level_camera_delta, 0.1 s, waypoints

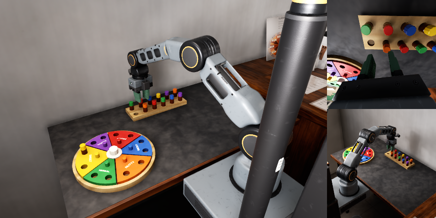R -116 519 939, 0 100 -1, 76 1 65, 34. Base. Camera 621, -2 53 85, 100 3 0

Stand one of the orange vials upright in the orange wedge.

R509511514500500500500 B500500500
